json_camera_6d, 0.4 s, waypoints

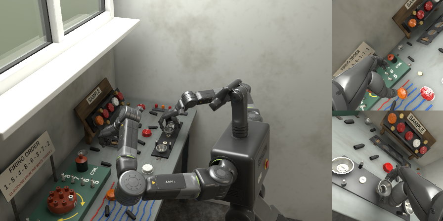R 13 101 1929, -2 86 50, -96 -15 22, 49, tips 15 13 124, 24 77 126, 7 78 125, -10 42 56, -22 42 51. L -230 157 1494, -2 86 51, 88 26 -40, 74, tips 15 -2 124, 24 -91 125, 6 -91 125, -10 -40 66, -21 -39 59. Base. Camera 1132, 2 -86 -51
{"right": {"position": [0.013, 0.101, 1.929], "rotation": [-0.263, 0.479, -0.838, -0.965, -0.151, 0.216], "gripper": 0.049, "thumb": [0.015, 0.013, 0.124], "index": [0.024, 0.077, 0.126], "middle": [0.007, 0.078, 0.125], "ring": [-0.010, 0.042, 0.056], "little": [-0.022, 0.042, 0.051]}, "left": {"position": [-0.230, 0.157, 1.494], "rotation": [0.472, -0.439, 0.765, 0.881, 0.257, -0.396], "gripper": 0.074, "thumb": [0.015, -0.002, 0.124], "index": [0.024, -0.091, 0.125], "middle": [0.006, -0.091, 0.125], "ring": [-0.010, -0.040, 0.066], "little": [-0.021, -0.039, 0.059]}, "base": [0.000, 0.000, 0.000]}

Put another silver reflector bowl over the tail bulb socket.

{"right": {"position": [0.013, 0.102, 1.930], "rotation": [-0.263, 0.486, -0.834, -0.965, -0.152, 0.215], "gripper": 0.035, "thumb": [0.016, 0.032, 0.122], "index": [0.023, 0.068, 0.124], "middle": [0.006, 0.068, 0.123], "ring": [-0.011, 0.041, 0.057], "little": [-0.022, 0.042, 0.051]}, "left": {"position": [-0.230, 0.157, 1.494], "rotation": [0.472, -0.439, 0.765, 0.881, 0.257, -0.396], "gripper": 0.074, "thumb": [0.016, -0.002, 0.124], "index": [0.024, -0.091, 0.125], "middle": [0.006, -0.091, 0.125], "ring": [-0.010, -0.040, 0.066], "little": [-0.021, -0.039, 0.059]}, "base": [0.000, 0.000, 0.000]}
